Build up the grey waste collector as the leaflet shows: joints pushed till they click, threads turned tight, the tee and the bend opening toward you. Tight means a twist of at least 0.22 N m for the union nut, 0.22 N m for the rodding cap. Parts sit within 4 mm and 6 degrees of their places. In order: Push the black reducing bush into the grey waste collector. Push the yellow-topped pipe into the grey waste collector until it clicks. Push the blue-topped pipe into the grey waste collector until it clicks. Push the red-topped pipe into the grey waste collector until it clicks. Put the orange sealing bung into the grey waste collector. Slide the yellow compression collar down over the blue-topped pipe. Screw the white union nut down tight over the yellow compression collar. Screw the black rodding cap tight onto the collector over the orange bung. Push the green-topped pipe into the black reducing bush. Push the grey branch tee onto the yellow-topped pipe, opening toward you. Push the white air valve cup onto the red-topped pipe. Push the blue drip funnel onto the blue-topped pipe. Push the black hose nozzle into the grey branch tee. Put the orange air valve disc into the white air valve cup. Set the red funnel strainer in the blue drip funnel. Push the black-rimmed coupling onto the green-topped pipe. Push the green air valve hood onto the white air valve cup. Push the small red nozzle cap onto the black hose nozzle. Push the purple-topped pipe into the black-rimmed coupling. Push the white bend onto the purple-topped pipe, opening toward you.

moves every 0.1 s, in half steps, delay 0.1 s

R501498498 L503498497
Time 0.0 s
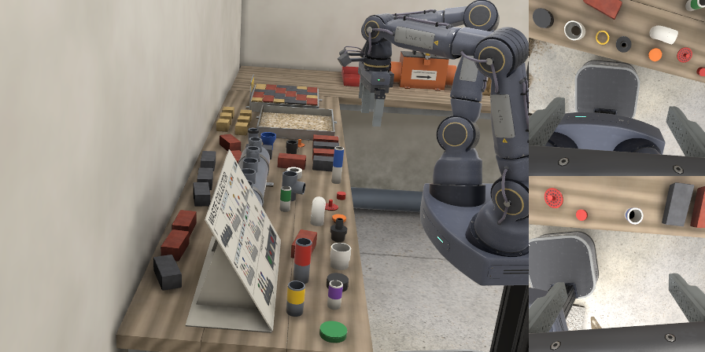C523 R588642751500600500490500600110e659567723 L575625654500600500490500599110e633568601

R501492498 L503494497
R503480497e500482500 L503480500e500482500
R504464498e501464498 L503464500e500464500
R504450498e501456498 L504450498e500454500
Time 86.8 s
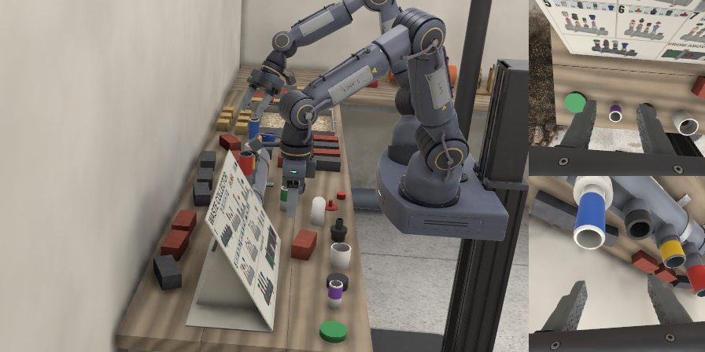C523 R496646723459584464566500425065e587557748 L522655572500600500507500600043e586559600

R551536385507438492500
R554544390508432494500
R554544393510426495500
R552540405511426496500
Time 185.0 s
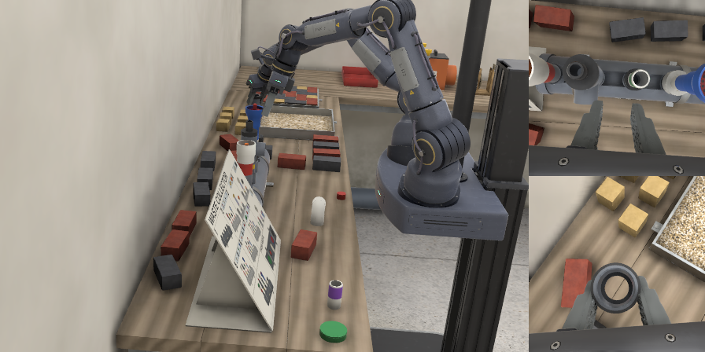C523 R497670838471586541583501556038e568584772 L507640700470595502507500600030e582558653

R498440384498484499500 L533540377499500492500
R501446381500482500500 L532538379498500493504
R501452381500482500500 L532536382498498493500
R499452380500482500500 L533536380498498493504
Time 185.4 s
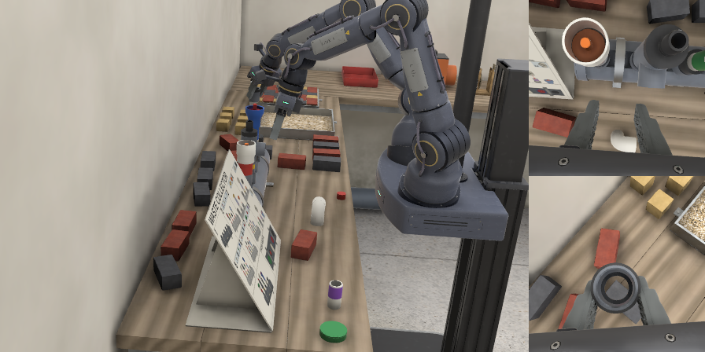C523 R497657814467587537575500566038e575569760 L514649675475597502507500600038e585554638

R501454381500482500500 L533538380501500493500
R501454381500480500500 L532538379499500492504
R501454378500480500500 L532538379499500492500
R501454381500482500500 L531536383498500493505
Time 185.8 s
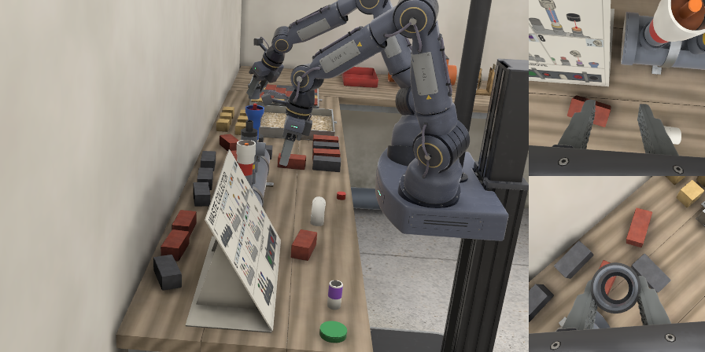C523 R497648788462586532565500576038e584560750 L521657649481598501507500600046e589552624

R499454380500482500500 L532536382498500493500
R501454381498482499500 L534536383498500493504
R502454379498482499500 L533538380499500492500
R501456381500482500500 L532536382499500492504
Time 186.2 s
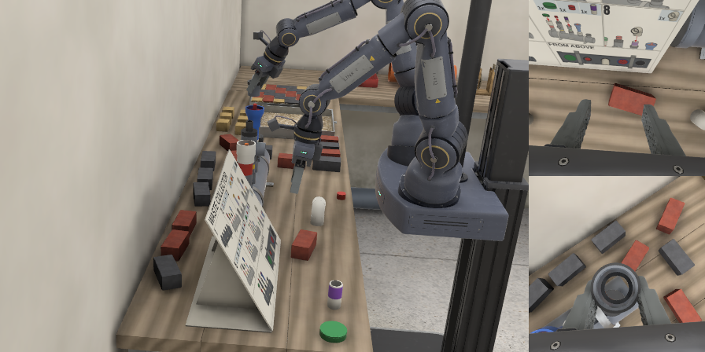C523 R497638763458587527554500584038e592554744 L527665624486599501507500600055e592553614

R499458380500482500500 L532538382498500493500
R501464378500484500500 L532538382498500493503
R502480379500486500500 L532536385498500493500
R502500377500486500500 L533538380498500493504
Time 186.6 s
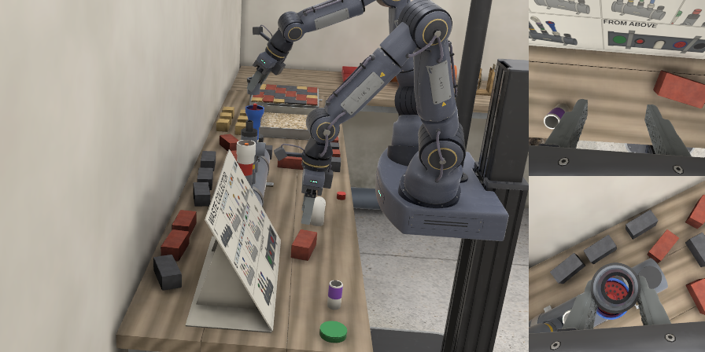C523 R497630737455587522544500590038e596552738 L534674599492600501507500600062e590555606

R501536389500486500500 L532538382500500494500
R500568412500488500500 L531536383498500496500
R501588442499490502500 L531538383497500495500
R501586472499492502500 L532540385497500495505
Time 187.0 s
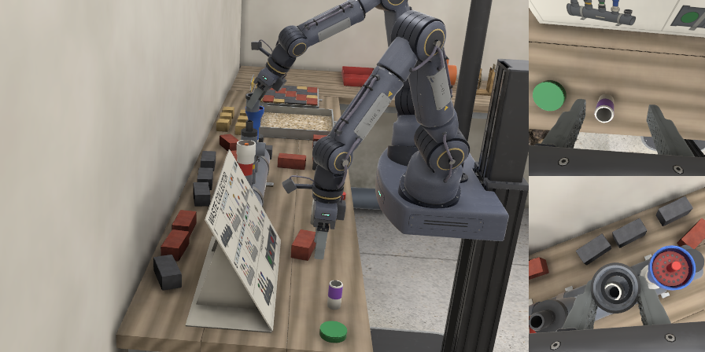C523 R497640715453587518535499594038e592553728 L541682573496600501507500600066e586560598

R502554494 L531544389498500496500
R504522501498498499500 L530548390500500497500
L524550412500500497500
L519548439
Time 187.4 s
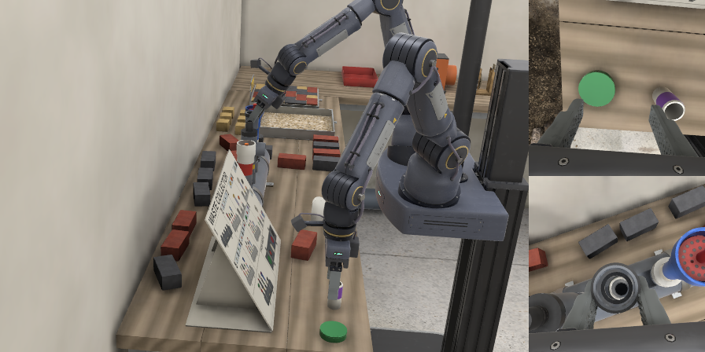C523 R497650713453587516533500595038e587556724 L547692550499600501507499600071e580570586

R502498504 L511530470498500499500
hold
hold
hold
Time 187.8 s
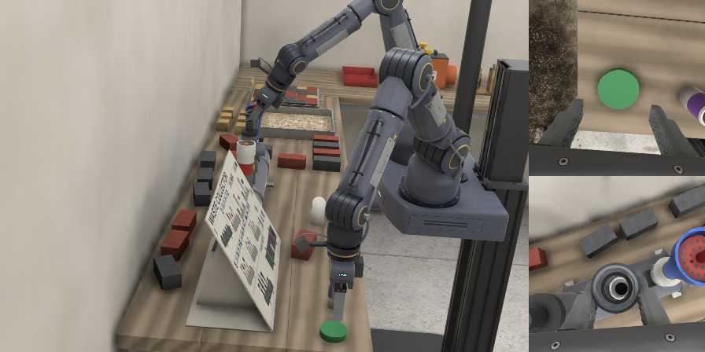C523 R497650713453587516533500595038e587556724 L548698544500600500507500600071e578576581

L502498501
hold
R502500504 L502498504
R503500505
R503500505
hold
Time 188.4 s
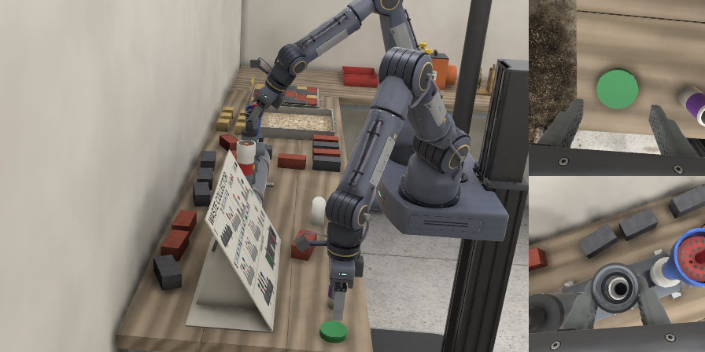C523 R497650714453587516533500595038e587556724 L548698544500600500507500600071e578576581

hold
R503516503 L500520503
R504532501e483508493 L499542504
R502538501 L499556502
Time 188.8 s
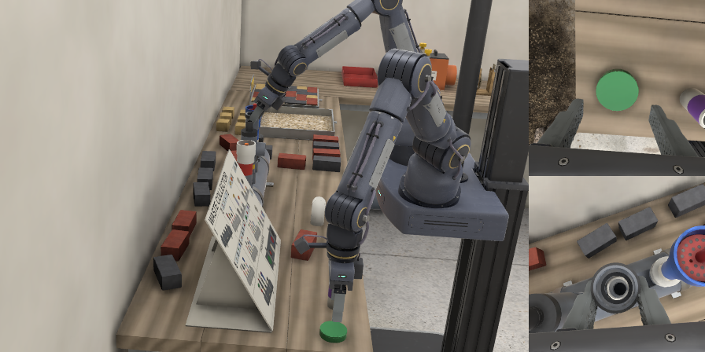C523 R497652714453587516533500595038e587556724 L548701544500600500507500600071e577577580

R502530501 L500554500
R503530503 L502554501
R504530501 L502546504
R502526501 L502526501
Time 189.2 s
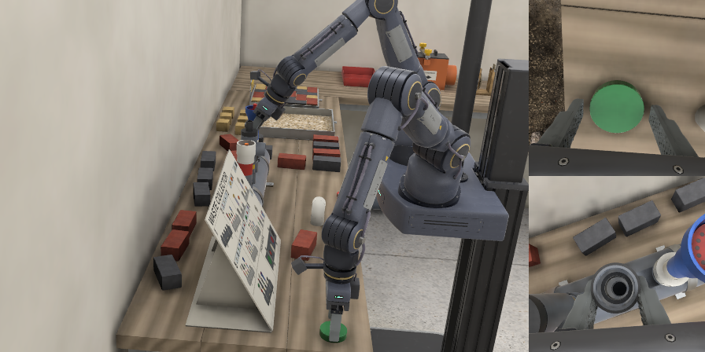C523 R497660714453587516533500595038e583558721 L548713544500600500507500600071e572585576

R504524501
R503528503
R502536501
R502540501 L500498503
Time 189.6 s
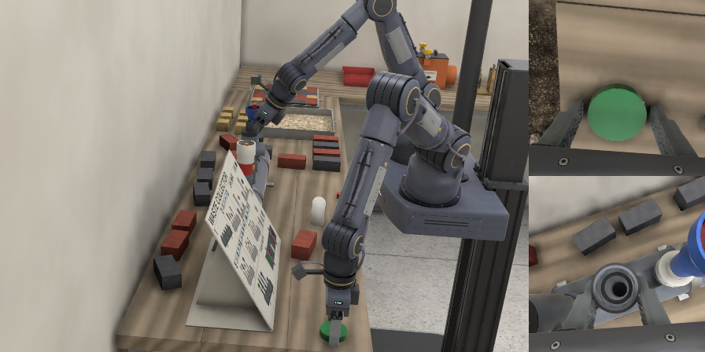C523 R497663714452586516533500595038e581559719 L548715544500600500507500600071e571588575

R504542501
R503544503
R503540503
R503522503
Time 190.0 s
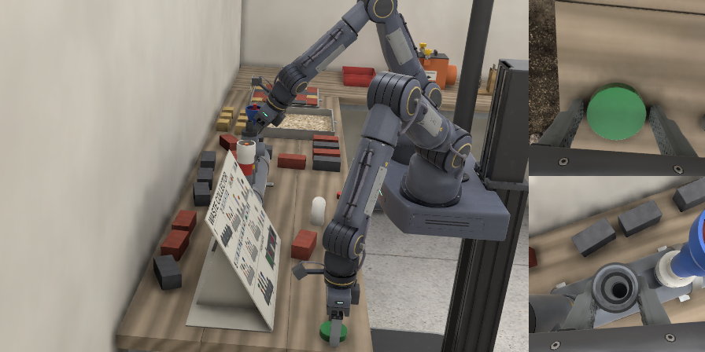C523 R497663714451585517533500594039e581560717 L548715544500600500507500600071e571588575

R503504503498498493514 L499498502500500500460
R504498501 L499496502500500500460
L502496501500500500460
R504498501498500499500
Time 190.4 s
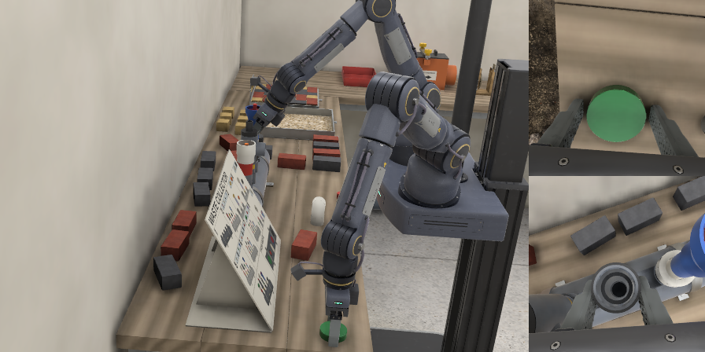C523 R497663714453586516532500595048e581560718 L548715544500600500507500600071e571588575

L504496501499500502460
L502498501499500502490
L502498501500500500490
L502498501500500500490
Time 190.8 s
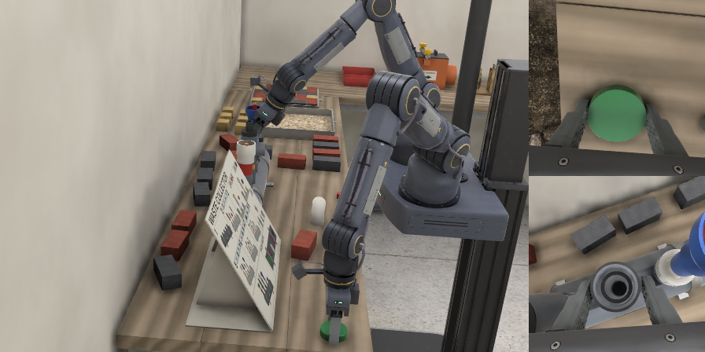C523 R497663714453587516532500595052e581559719 L548715544500600500507500600059e571587575

hold
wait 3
R502470501 L502468501
R503440503500498500500 L502434504
R514416502498494499500 L498400511
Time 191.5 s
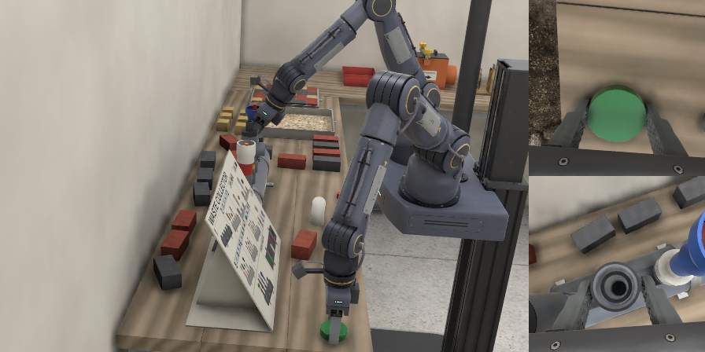C523 R497661714453587516532500595052e582559720 L548713544500600500507500600059e572586576

R532418506498486493497 L494382522
R563450510496478489500 L484376539
R592498517496472486500 L480388559
R607536517499466483500 L469402577
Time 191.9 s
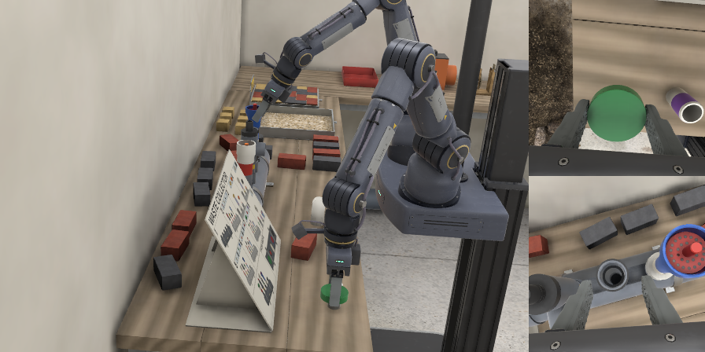C523 R504646715456589510523500597052e593553732 L546690549499600500507500600059e580570586

R613560517499460480500 L462414592
R610574517500456476497 L458432602501500498500
R610580517501452474495 L455440612
R607580517504452474500 L455450615
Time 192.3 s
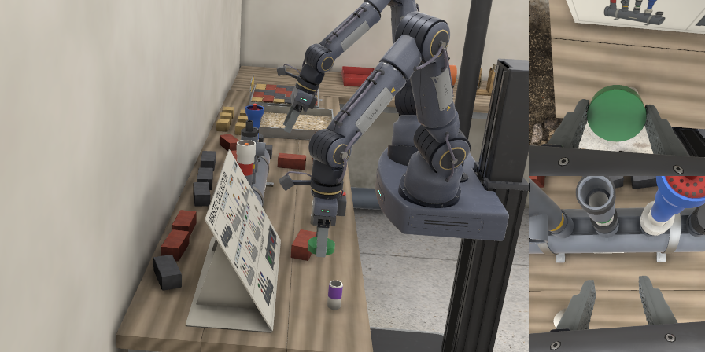C523 R527657718467594499495499600046e600551744 L538671567500600500507500600059e588560597

R608580520506452476500 L454456616
R606580519507452477500 L454462616
R605584520509454478497 L452462618
R602586520510460482500 L452462615
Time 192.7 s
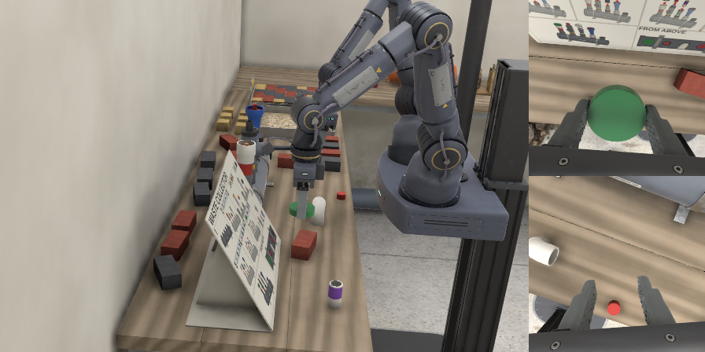C523 R549675722485599494460500592044e597553749 L528662591500600500507500600059e589556604

R596586521510464485500 L451460616
R575578515508472488500 L454462616
R552568511505482491500 L454462616e469504547
R530540505504490495500 L454462616
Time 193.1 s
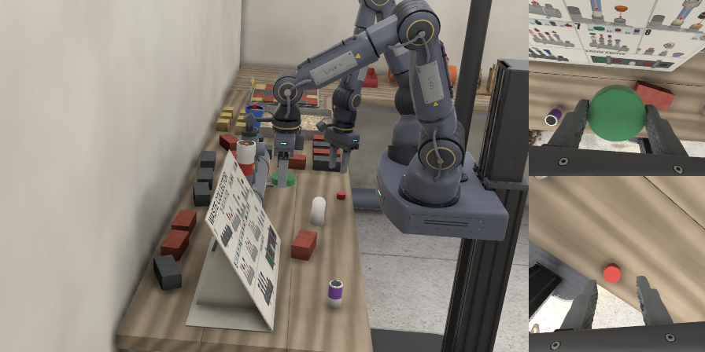C523 R568693726498600499437500578041e583558740 L517654616500600500507500600059e585556611

R511512502 L453462613
L454460619
L454464616
L452470615
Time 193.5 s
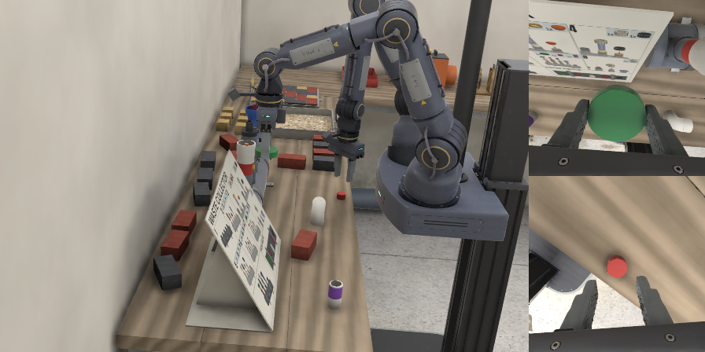C523 R572698727500600500434500575041e577561732 L506646641500600500507500600059e577558622

L454476616
L462494597
L471508573
L485510538
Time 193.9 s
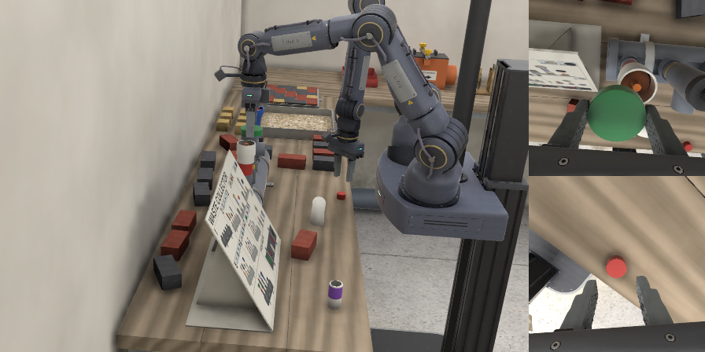C523 R572698727500600500434500575041e577561732 L497641664501600500507500600059e567564635

hold
L501498498
hold
hold
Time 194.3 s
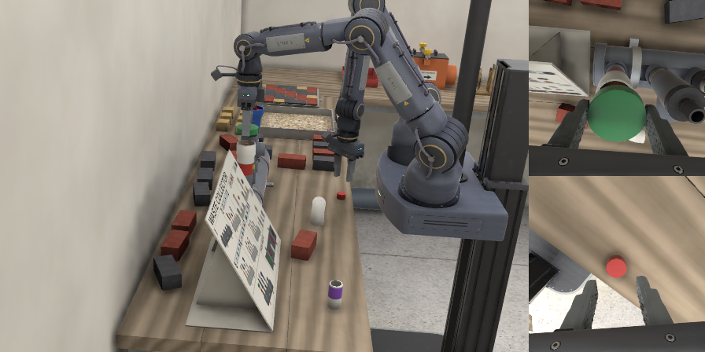C523 R572698727500600500434500575041e577561732 L494643669500600500507500600059e565566639

hold
hold
L504498498
R501500498 L505500497
hold
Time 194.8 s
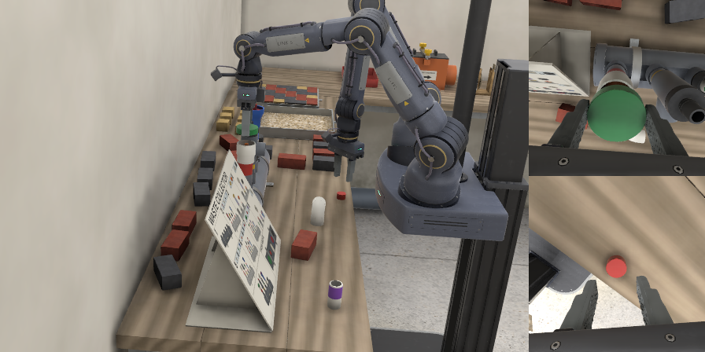C523 R572698727500600500434500575041e577561732 L494643669500600500507500600059e565566639

L501498498
hold
hold
R501520498 L501516498
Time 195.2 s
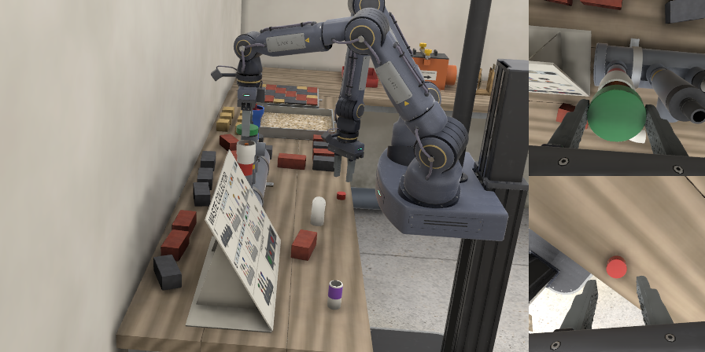C523 R572698727500600500434500575041e577561732 L494643669500600500507500600059e565566638

R501542498 L501530498
R501554498 L498532499
R503552500 L501524498
R503538500 L503518500
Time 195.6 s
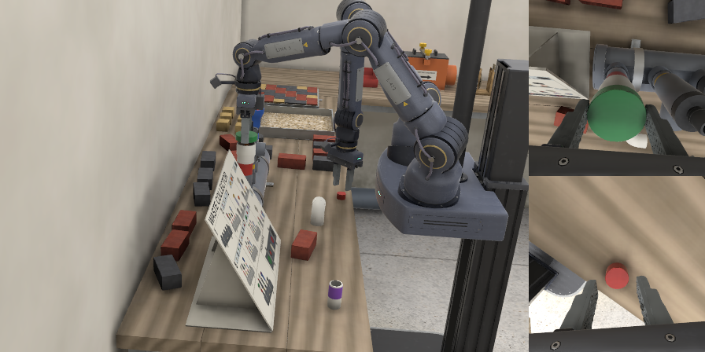C523 R572707726500600500434500575041e568569721 L494648669500600500507500600059e563567639

R503518500 L503516500
L503510500
hold
hold
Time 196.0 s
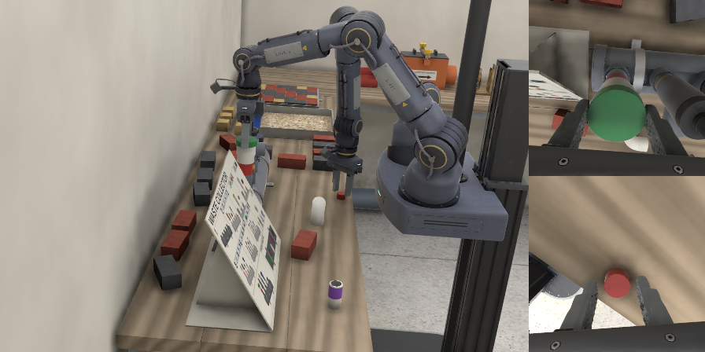C523 R572711727500600500434500575041e563575714 L494651669500600500507500600059e563567639

hold
R503500500500500500460 L503498500500500500514
hold
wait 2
R500500500
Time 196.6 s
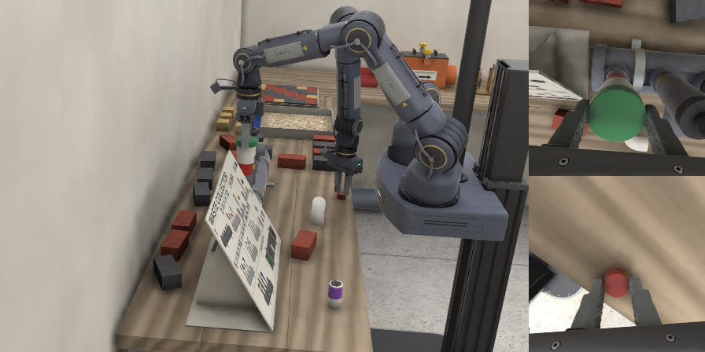C523 R572710726500600500434500575019e563575715 L494651669500600500507500600059e563567639

hold
hold
hold
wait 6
R503496500500478500540 L503504500
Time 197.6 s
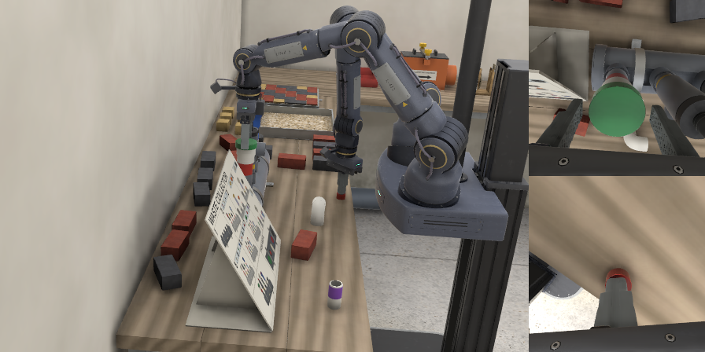C523 R572711727500600500434500575000e563575715 L494651669500600500507500600073e563567639

R503492500498458499540 L503510500
R501490498500452500540
R500490500499456502540 L500502500500500500460
R503494500500472500535 L501500498500500500460
